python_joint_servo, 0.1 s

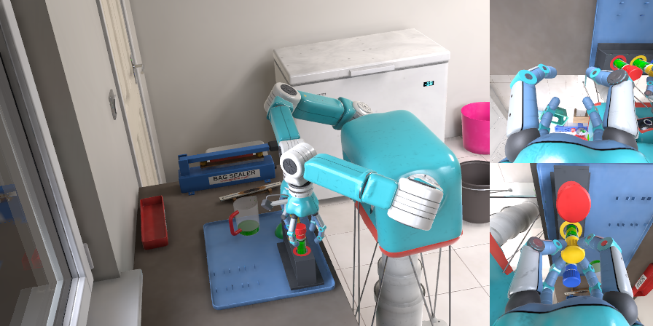R joints 125 16 -85 83 119 -82 134, 356 93 187, 3 -3 -100, 71 -70 4, 28, tips 0 -18 120, 21 0 121, 0 23 122, -19 0 120. L joints 130 87 -99 114 -57 94 5, 375 312 272, 1 0 -100, 70 -71 0, 60, tips 0 37 123, 37 0 123, 0 -37 123, -36 0 123. Torso joints 328. Base. Camera 594 1506 1134, -7 -88 -47, -98 14 -11
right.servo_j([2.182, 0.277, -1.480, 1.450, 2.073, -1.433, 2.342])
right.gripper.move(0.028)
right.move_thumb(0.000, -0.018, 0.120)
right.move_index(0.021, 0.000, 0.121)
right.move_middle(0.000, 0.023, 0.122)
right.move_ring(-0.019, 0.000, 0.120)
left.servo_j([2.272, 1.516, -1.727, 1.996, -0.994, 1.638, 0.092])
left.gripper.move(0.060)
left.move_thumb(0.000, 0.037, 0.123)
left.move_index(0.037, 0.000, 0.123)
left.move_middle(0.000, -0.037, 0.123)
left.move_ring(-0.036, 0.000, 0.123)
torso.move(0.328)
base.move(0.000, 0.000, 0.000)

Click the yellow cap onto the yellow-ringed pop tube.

right.servo_j([2.169, 0.268, -1.493, 1.456, 2.065, -1.422, 2.346])
right.gripper.move(0.013)
right.move_thumb(0.000, 0.001, 0.108)
right.move_index(-0.010, 0.000, 0.101)
right.move_middle(0.000, -0.010, 0.100)
right.move_ring(0.011, 0.000, 0.100)
left.servo_j([2.271, 1.515, -1.728, 1.992, -0.994, 1.639, 0.089])
left.move_index(0.038, 0.000, 0.123)
